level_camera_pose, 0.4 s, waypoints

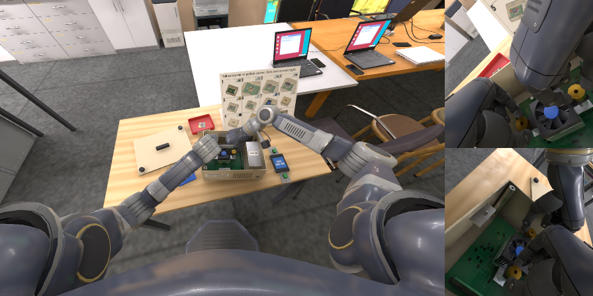R 52 586 357, 0 100 0, -99 0 -10, 6, tips 15 31 124, 15 61 125, 7 44 73, -10 40 65, -21 39 58. L -38 586 354, 0 100 0, 6 0 -100, 8, tips 15 -31 124, 15 -64 125, 6 -43 74, -10 -40 66, -22 -39 59. Base. Head -2 57. Camera 673, 0 84 54, 100 0 0
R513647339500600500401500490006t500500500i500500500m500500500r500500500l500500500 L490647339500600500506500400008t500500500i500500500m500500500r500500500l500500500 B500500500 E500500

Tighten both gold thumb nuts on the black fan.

R513647339500600499406501535000t503522492i504480492m500500496r500500496l502500496 L490647339500600500461500408000t502479492i504525491m500500495r500500495l502499496
